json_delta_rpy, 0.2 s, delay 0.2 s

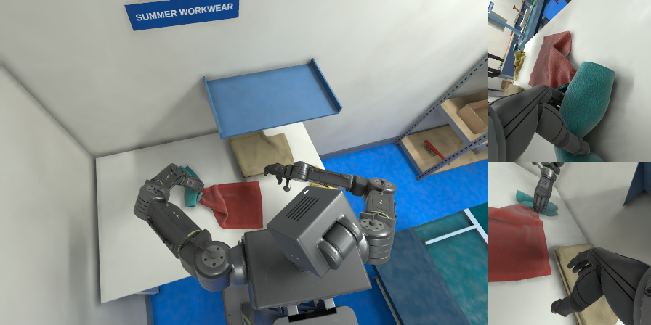R 458 -82 128, 0 0 -100, 73 68 0, 61, tips 12 2 105, 18 76 105, 3 76 105, -10 77 102, -23 78 91. L 505 304 27, 32 7 -95, 42 89 20, 69, tips 12 2 105, 17 -79 106, 3 -81 106, -11 -80 102, -23 -78 91. Base. Camera 2 187 1214, 45 -12 -88, -16 -99 6

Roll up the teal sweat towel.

{"left": {"position": {"x": 1.3, "y": 2.4, "z": 1.8}, "grip": 1.00, "index": {"index_x": -0.1, "index_y": 1.3, "index_z": 1.0}, "ring": {"ring_x": 0.0, "ring_y": -2.4, "ring_z": 0.1}}}
